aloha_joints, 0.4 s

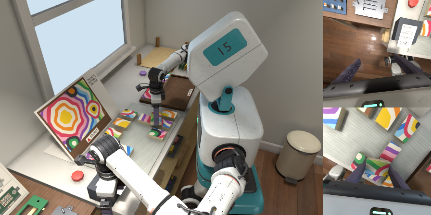R joints 112 64 -101 129 -77 91 58, 343 -249 934, 1 1 -100, 11 -99 -1, 81. L joints 132 61 -110 100 -68 104 -142, 419 340 1052, 0 0 -100, 0 -100 0, 128. Torso joints 302. Base. Camera 244 796 1805, 5 -79 -61, -100 -7 1
[2.300, 1.066, -1.916, 1.737, -1.182, 1.811, -2.482, 1.00, 1.960, 1.120, -1.756, 2.252, -1.339, 1.586, 1.010, 0.63, 0.302, 0.000, 0.000, 0.000]

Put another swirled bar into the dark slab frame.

[2.301, 1.066, -1.916, 1.738, -1.183, 1.811, -2.481, 1.00, 1.977, 1.508, -1.737, 2.233, -1.402, 1.746, 1.101, 0.56, 0.302, 0.000, 0.000, 0.000]
